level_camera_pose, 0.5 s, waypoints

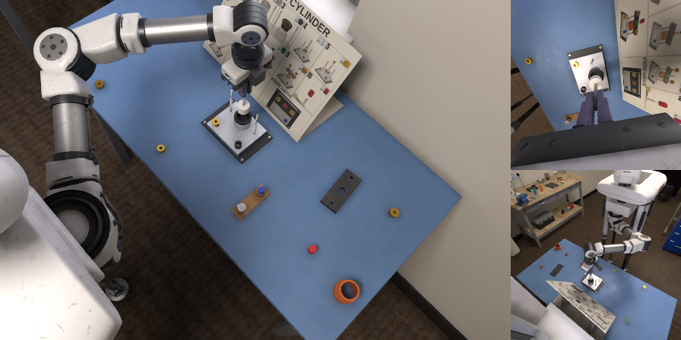R 41 835 558, 1 100 0, 73 -1 69, 7. Base. Camera 1021, 7 92 39, 100 -8 0
R510709390501600500573499569007 B500500500

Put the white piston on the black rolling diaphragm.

R510712389501600500573499569000
